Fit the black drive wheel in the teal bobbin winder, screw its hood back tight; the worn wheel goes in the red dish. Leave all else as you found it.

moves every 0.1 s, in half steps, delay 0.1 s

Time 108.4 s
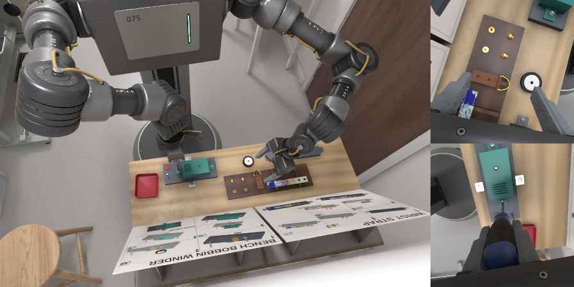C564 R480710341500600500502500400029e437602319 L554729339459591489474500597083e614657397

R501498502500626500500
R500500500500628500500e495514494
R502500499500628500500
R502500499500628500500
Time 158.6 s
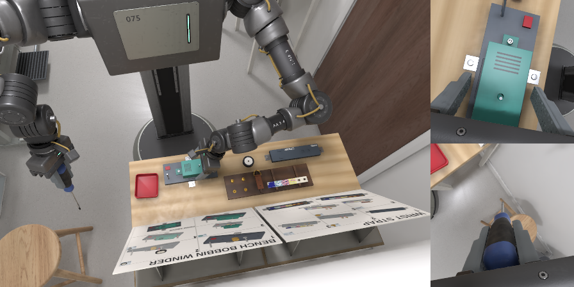C564 R406693312501594466478467408029e357591331 L496744344458591492482500598082e582677369

L495510498500500500500
hold
hold
L501500502500500500460
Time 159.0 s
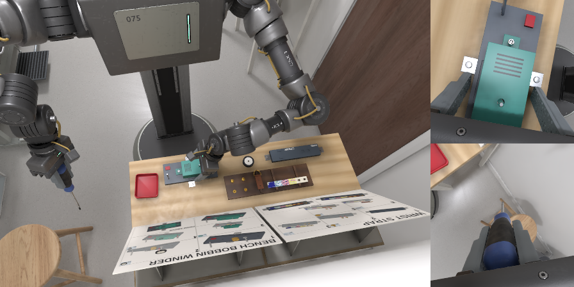C564 R406693312501594466478467408029e357591331 L495745344458591492482500598082e581678369

L501500502500500500460
L500500500500500500460
L500500500500500500460
L500500500500500500460
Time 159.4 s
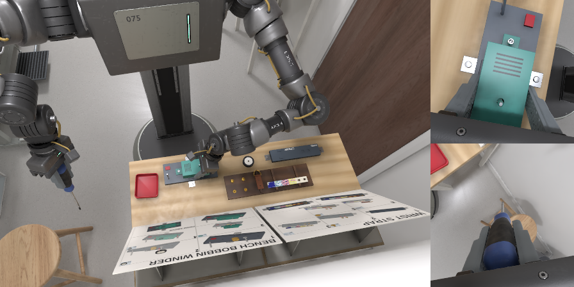C564 R406693312501594466478467408029e357591331 L495745344458591492482500598058e581678369

L501500502500500500490
L500500500500500500490
L500500500500500500490
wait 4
L500492500
L500486500
hold
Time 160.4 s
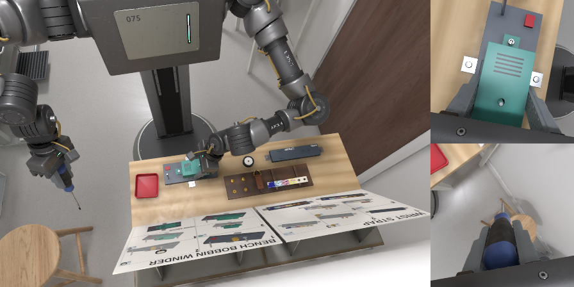C564 R406693312501594466478467408029e357591331 L495744344459591492482500598058e582677368

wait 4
L501498502
hold
hold
hold
L500480500
L502460499
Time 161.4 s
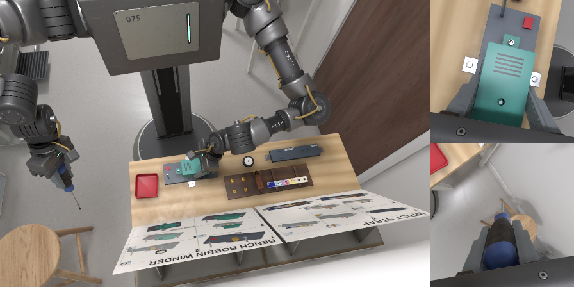C564 R406693312501594466478467408029e357591331 L495743344459591492482500598058e582676368

L501438497
L502432495
L510438471
L520456444
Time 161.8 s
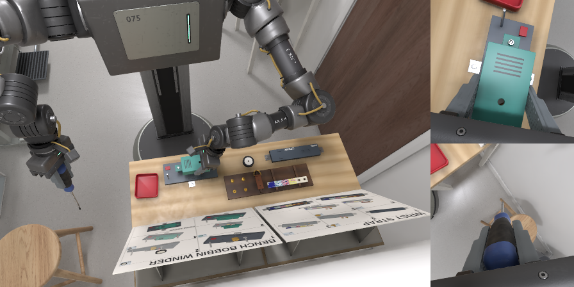C564 R406693312501594465478467408029e357591331 L495732343458591492482500598058e583668364

L531478416
L536496403
L538518402
L531538416
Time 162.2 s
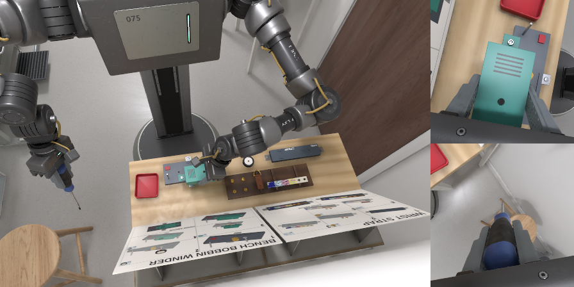C564 R406693312501594465478467408029e357591331 L501728327458591493482500598058e582663361

L521562446
L512578474
L504574494
L500560500
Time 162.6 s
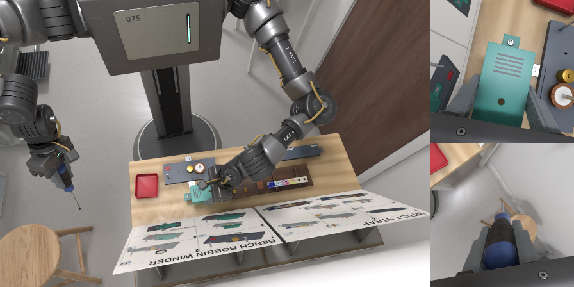C564 R406693312501594466478467408029e357591331 L505740317458591493482500598058e579669361

L498540501
L501528502
L501514502
L501506502500500500517
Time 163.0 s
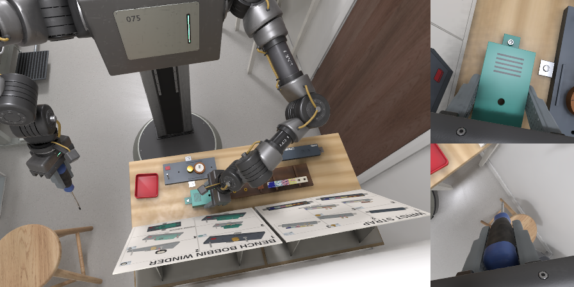C564 R406693312501594466478467408029e357591331 L505748317458591492482500598058e578672362

hold
hold
hold
hold
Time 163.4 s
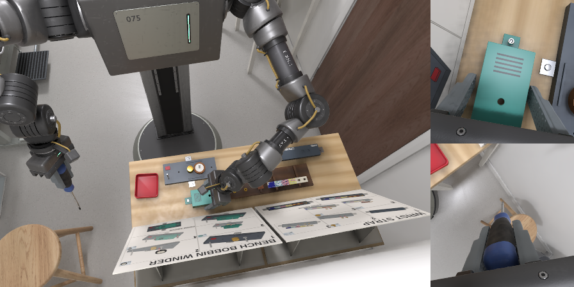C564 R406693312501594466478467408029e357591331 L505748317458591492482500598075e578672362

hold
L503476501
L506450504500500500487
L509426509
L508426525
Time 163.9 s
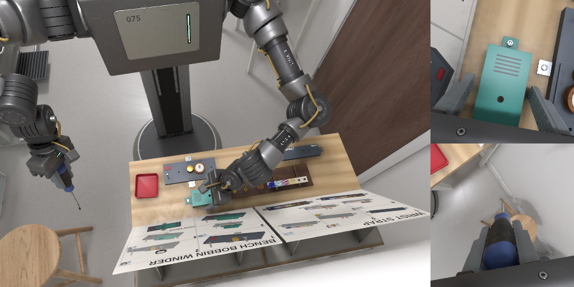C564 R406693312501594466478467408029e357591331 L505742318458591492482500598069e580668362

L502444559
L497472592
L494492609
L493498605
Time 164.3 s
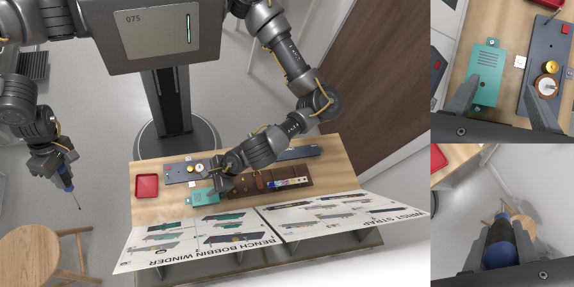C564 R406693312501594466478467408029e356591331 L506733330459591492482501598062e588667367

L494500585e523508525
L495500560
L497500530
hold
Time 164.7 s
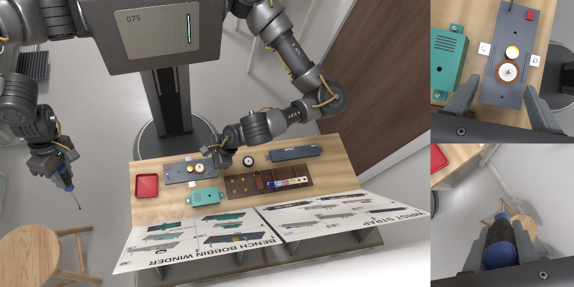C564 R406693312501594466478467408029e356591332 L505733345459591492482501598062e591668371

hold
hold
L491516500
L483532497
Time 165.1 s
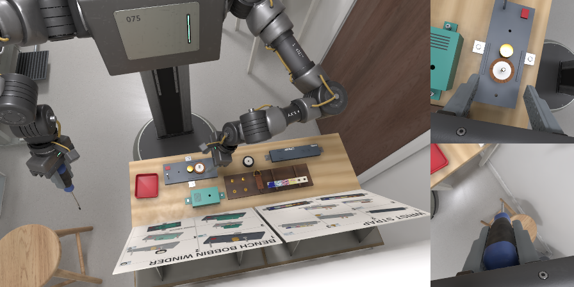C564 R406693312501594465478467408029e357591332 L504733346458591492482500598062e590669371

L479540497
L482536495
L486532498
L488528499
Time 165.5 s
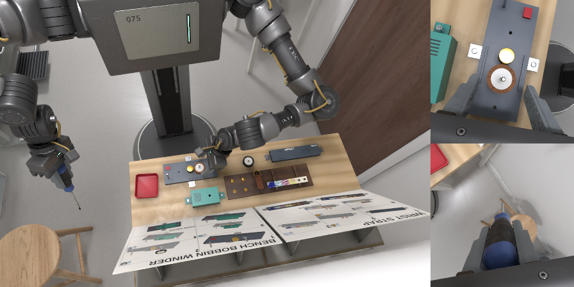C564 R406693312501594466478467408029e357591332 L501741345458591493482500598062e587674371

L488526499
L488522499
L493514499
hold
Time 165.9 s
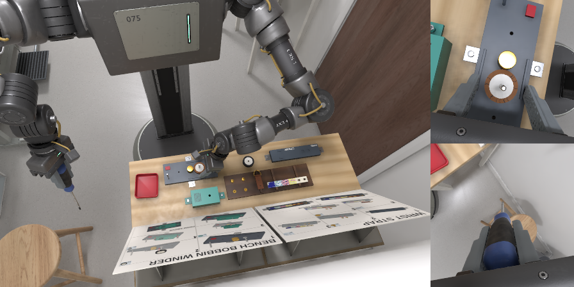C564 R406693312501594466478467408029e357591332 L499745345458591493482500598062e585677371

hold
L502498499500500500460
L502500499500500500460
L500500500500500500460
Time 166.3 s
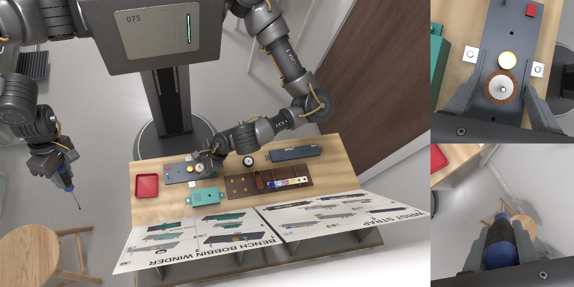C564 R406693312501594465478467408029e357591332 L499745345458591492482500598052e585677371

L500500500500500500460
L499500503500500500490
L499500503500500500490
L499500503500500500490
hold
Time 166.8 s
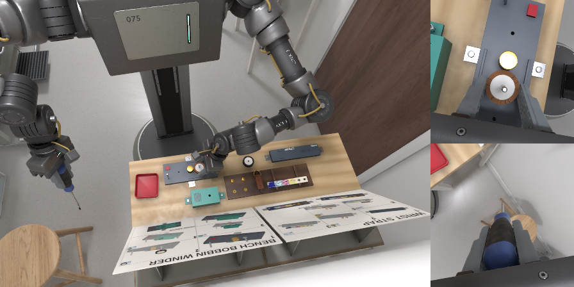C564 R406693312501594466478467408029e357591332 L499745345459591492482500598043e585677371

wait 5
L499478503
L499458503
L499438503
L496436500
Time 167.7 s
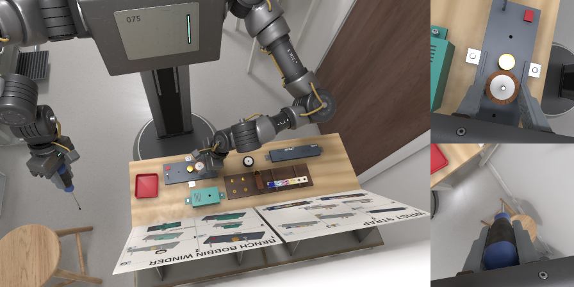C564 R406693312501594466478467408029e357591331 L499739345458591492482500598043e585673369

L477438493500502500500
L453446485
L420464472500506500500e430460432
L394484460500506500500e404462424
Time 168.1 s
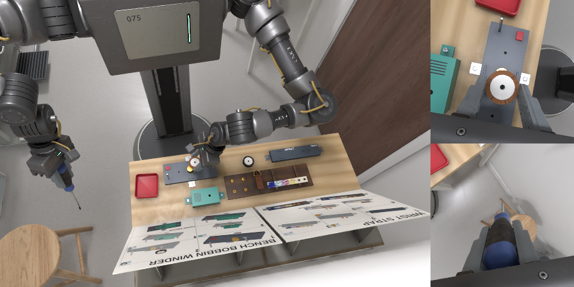C564 R406693313501594465478466408029e357591331 L491729342458591493484500599043e578666360

L381498455500508500500
L376500455500508500500
L377498457498508501500
L380500458498508501500
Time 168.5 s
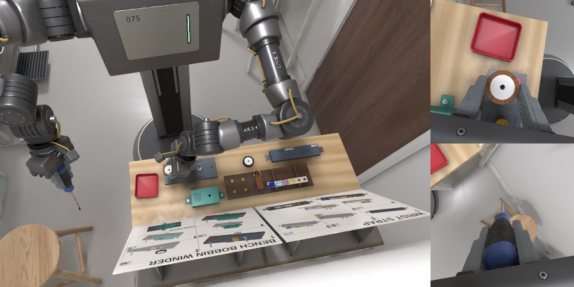C564 R406693312501594466478467408029e357591331 L467728334458591496489499599043e555663348

L397516465498506501500
L420532472500504500500
L455544484498502501500
L483542493
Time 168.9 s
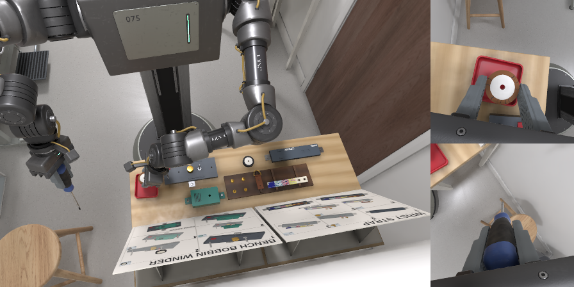C564 R406693312501594466478467408029e357591331 L450733328458591498493499600043e538664345

L502528499498500501500
L504512500
hold
hold
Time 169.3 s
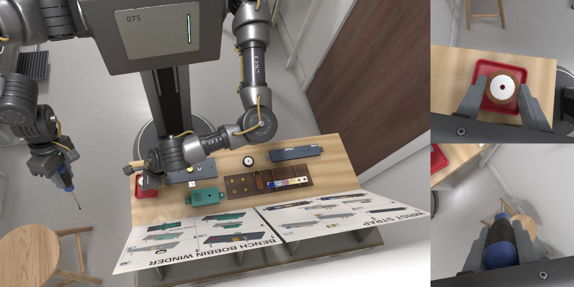C564 R406693312501594465478467408029e357591331 L450737328458591497493500600043e538666346

hold
L499516498
L501534497
L501546497
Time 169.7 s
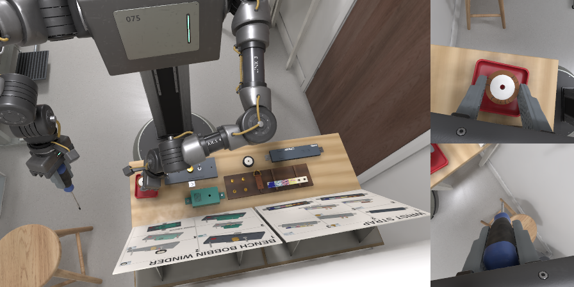C564 R406693312501594465478467408029e357591331 L450740327458591497493500600043e537668347

L502544499500498500500
L500534500
L501526502
hold
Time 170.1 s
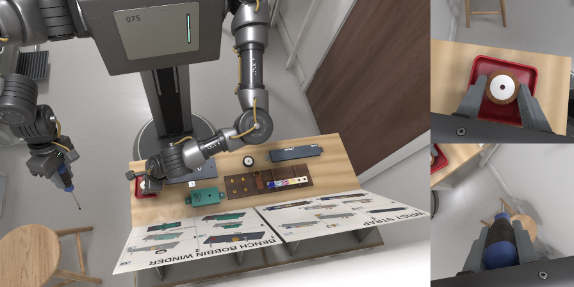C564 R406693312501594466478467408029e357591331 L450747327458591497492500600043e536672348

L502506499500500500510
L502500499500500500507
L500500500
hold
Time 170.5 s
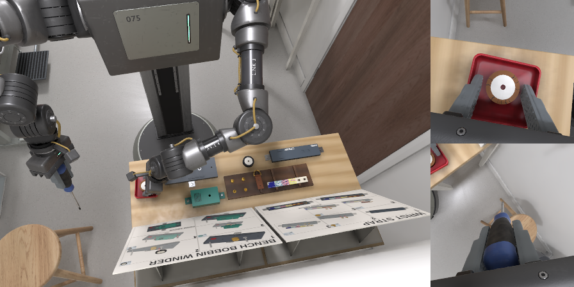C564 R406693312501594466478467408029e357591331 L450748327458591497492500600050e536672349

hold
hold
L500478500
L500454500
L503426501
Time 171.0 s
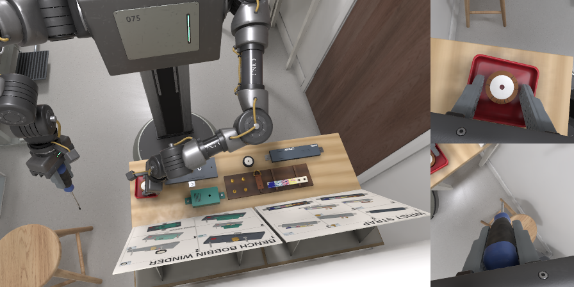C564 R406693312501594466478467408029e357591331 L450744327458591497492500600050e537670348

L512418506500498500512
L547426515500486500500
L586452528500474500500
L620480538502466499500
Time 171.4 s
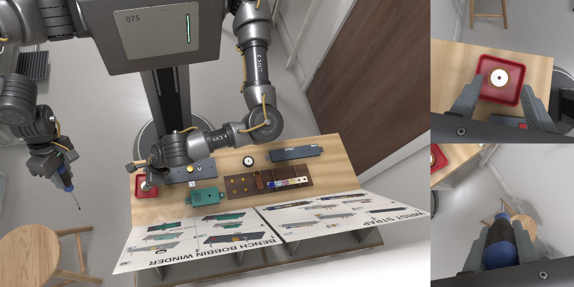C564 R406693312501594466478467408029e356591331 L458731330458591493484500599062e547664347

L631494542502464499500
L634500545502462499500
L634502545500462500500
L634502545500462500500
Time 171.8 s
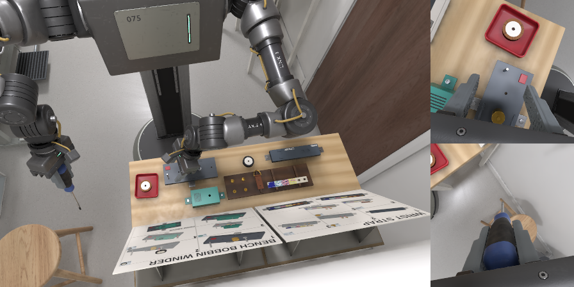C564 R406693312501594466478467408029e356591331 L484729338461591483460500592062e571666355

L634502545500462500500
L634502545502462499500
L635502546502462499500
L634500545502462499500
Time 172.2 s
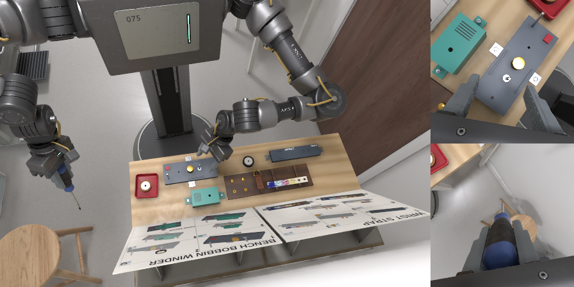C564 R406693312501594466478467408029e356591331 L510730346467591474438500578062e593665371

L634500545500462500500
L636502544500462500500
L632502544500464500500
L616508540500468500500
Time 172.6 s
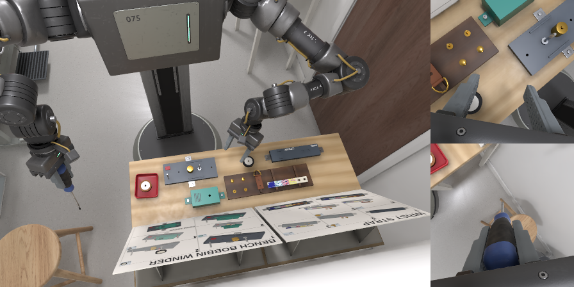C564 R406693312501594466478467408029e356591331 L536730354475591466420500560062e612661396

L593520533500474500500
L558532519500484500500
L523538507
L503528501500498500500
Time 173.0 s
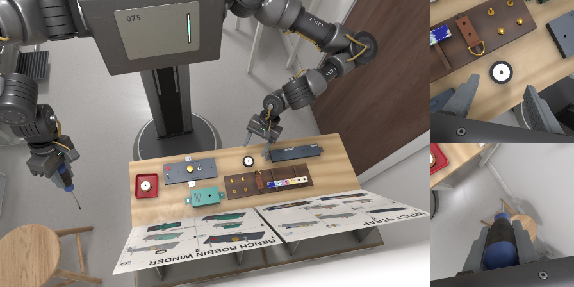C564 R406693313501594465478466408029e356591332 L549735359479591463413500550062e618660413

L499514498
hold
hold
hold
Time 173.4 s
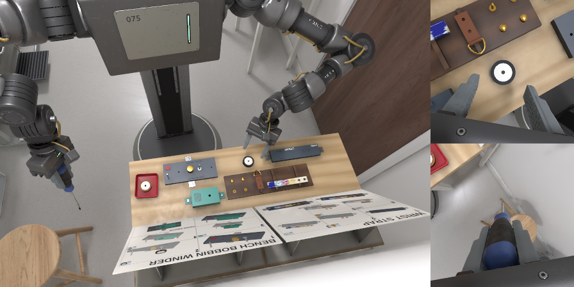C564 R406693312501594466478467408029e357591331 L549737358479591463413500549062e618661413

L495516494e496506491
L489532487
L489540485
L489534487
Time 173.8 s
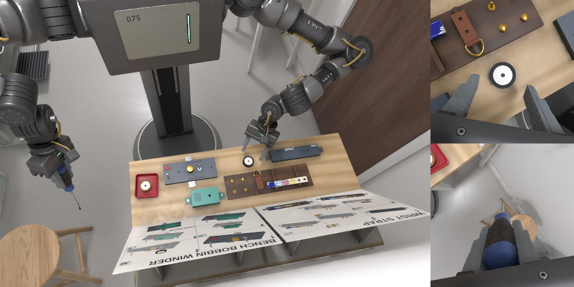C564 R406693312501594466478467408029e357591331 L548741356479591464413500549062e617664411

L493528490
L493526490
L495524489
L496522491
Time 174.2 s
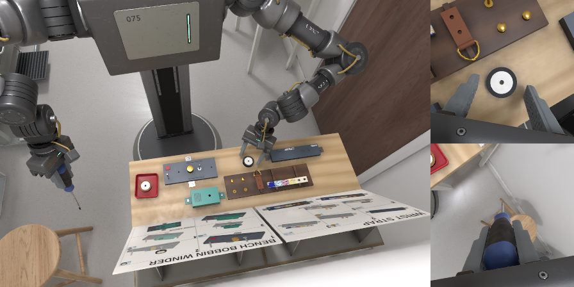C564 R406693312501594465478467408029e357591331 L546747354479591463413500549062e615668410

L497514495
hold
hold
L500500500500500500460
L500500500500500500460
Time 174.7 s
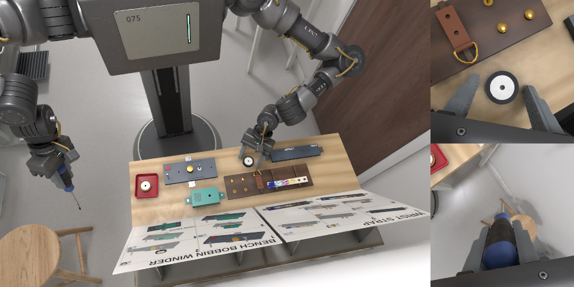C564 R406693312501594465478467408029e357591331 L546749354479591463413500549062e614669410

L500500500500500500460
L500500500500500500460
L500500500500500500460
L500500500500500500490
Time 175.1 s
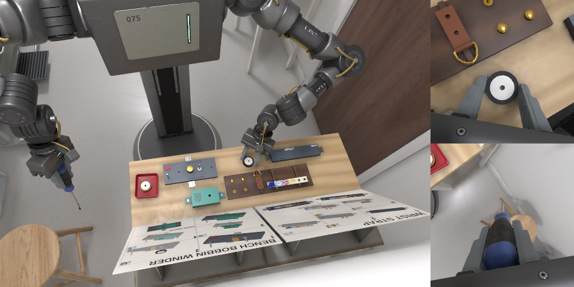C564 R406693312501594466478467408029e357591331 L546749354479591463413500549043e614669410

L500500500500500500490
L500500500500500500490
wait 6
L500478500
L498452501
L496422500500502500500
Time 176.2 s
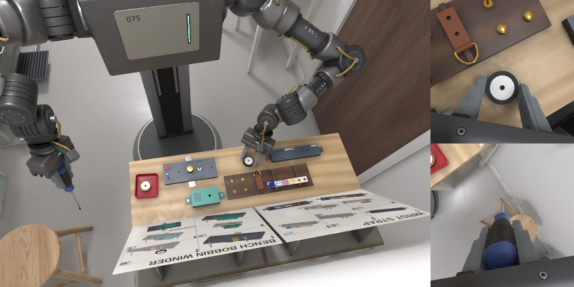C564 R406693312501594466478467408029e357591331 L546745354479591463413500549043e615667409

L486410498500508500500
L455418490500524500500
L423444483502540499500
L397472478502554499500e450498391
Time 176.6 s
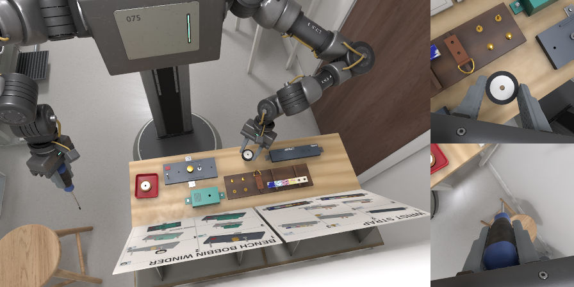C564 R406693313501594465478466408029e357591331 L538730352474590466421500561043e613661398

L385490477502560499500e439508390
L379498478500564500500e424514392
L380500480500564500500e418516397
L389500480500560500500
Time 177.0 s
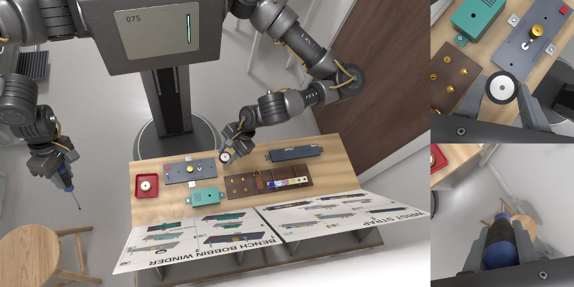C564 R406693312501594466478467408029e357591331 L516729348463591480452500588043e600663377

L403500482500552500500
L427506486500540500500
L449514491500528500500
L474526497500516500500
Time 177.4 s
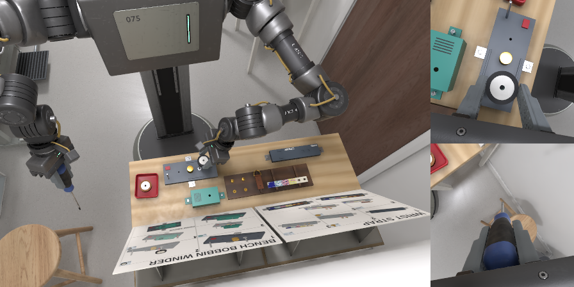C564 R406693312501594466478467408029e357591331 L500730345459591492480500598043e587665366

L491530500
L500522500
hold
hold
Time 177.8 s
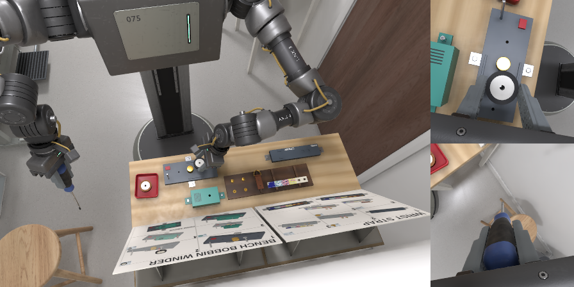C564 R406693312501594466478467408029e356591332 L499734345459591493483500598043e585668366

hold
L500506500
L499512498501498502500
L499518498
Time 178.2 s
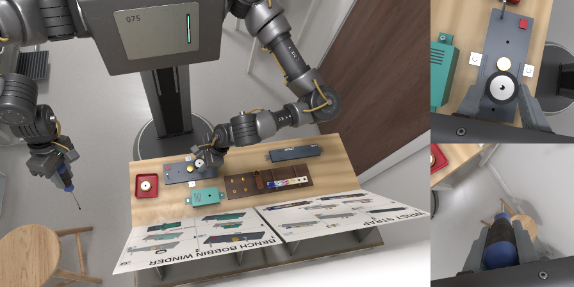C564 R406693312501594466478467408029e356591332 L499735345459591493482500598043e585669366

L499516498
L501512502
hold
hold
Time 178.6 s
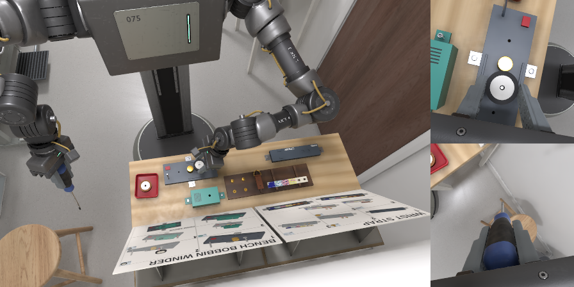C564 R406693312501594466478467408029e356591332 L499738345459591493482500598043e586670367

hold
L498512501
L498524501
L500532500
L500532500
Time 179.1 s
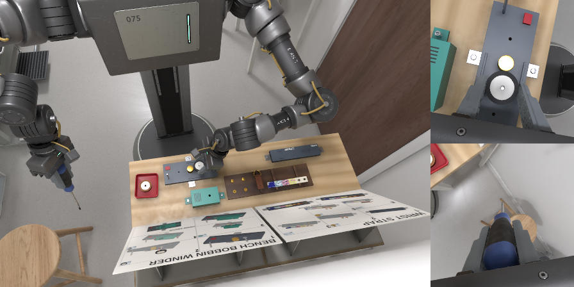C564 R406693312501594466478467408029e357591332 L499741345459591493482500598043e585673368

L500526500
L500518500
L500510500
L499506503500500500515
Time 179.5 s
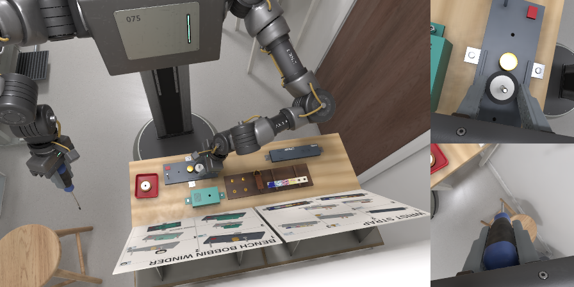C564 R406693313501594465478466408029e357591331 L499745344458591493482500598043e585675370

hold
hold
hold
hold
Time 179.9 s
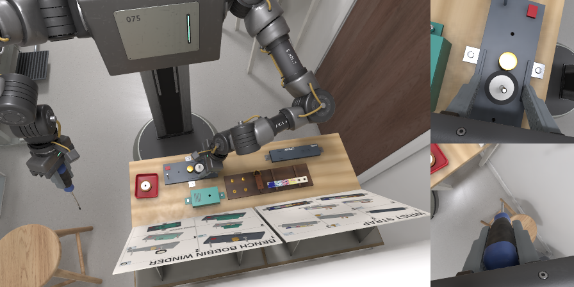C564 R406693312501594466478467408029e357591332 L499745345459591493482500598058e585675370

hold
L503478501
L506454499500502500518
L512432488
L518432474
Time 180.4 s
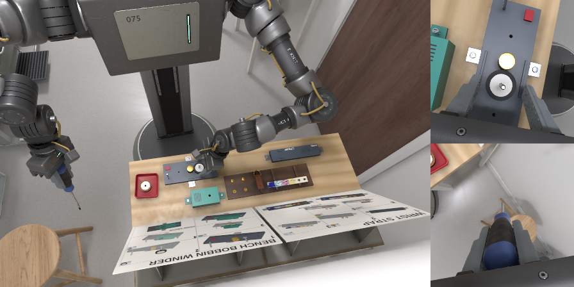C564 R406693312501594466478467408029e357591332 L500738344458591493482500598067e586671368

L528456442
L535486415
L537506400
L535510401
